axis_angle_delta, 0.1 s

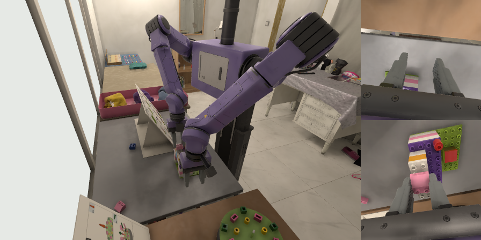R 369 86 142, 7 20 -98, -95 32 -1, 30. L 439 301 154, 0 0 -100, 95 -32 0, 47. Base. Camera 707 629 667, -46 -72 -53, -84 54 0

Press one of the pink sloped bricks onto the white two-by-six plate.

right position: -0.1 -0.1 -0.2; rotation: 0.43 -0.57 0.70 0.1; gripper: 2.1
left position: 0.0 0.0 0.0
base: 0.0 0.0 0.0
